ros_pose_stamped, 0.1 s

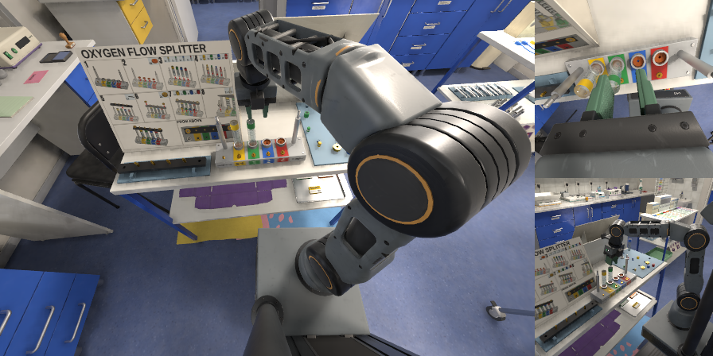R 433 190 163, 20 1 -98, 10 -99 1, 32. Base. Camera 8 166 495, 52 -1 -86, -1 -100 0
pose: {position: {x: 0.4325, y: 0.1901, z: 0.1632}, orientation: {x: -0.994, y: -0.051, z: -0.101, w: 0.002}}
gripper: {position: 0.0321}
base: {forward: 0.0000, left: 0.0000, turn_left: 0.000}

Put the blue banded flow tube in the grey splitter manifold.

pose: {position: {x: 0.4579, y: 0.1468, z: 0.1715}, orientation: {x: -0.991, y: -0.050, z: -0.121, w: 0.005}}
gripper: {position: 0.0381}
base: {forward: 0.0002, left: 0.0000, turn_left: 0.000}
